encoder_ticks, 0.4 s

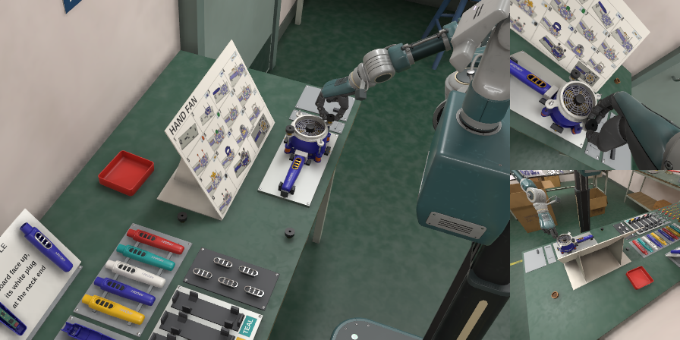R joints 74 101 -106 121 47 -32 44, 375 -408 858, -3 -2 -100, 100 -2 -3, 18, tips 15 31 124, 24 63 125, 6 64 125, -10 43 56, -22 42 51. Torso joints 707. Base. Camera 183 906 1963, 21 -66 -72, -94 -35 5
2888,3202,844,3423,2584,1680,2546,18,15,31,124,24,63,125,6,64,125,-10,43,56,-22,42,51,707,0,0,2048

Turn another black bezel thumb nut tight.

2929,3117,797,3495,2375,1323,3124,3,17,45,120,23,56,123,6,59,123,-10,44,56,-22,42,51,708,0,0,2048
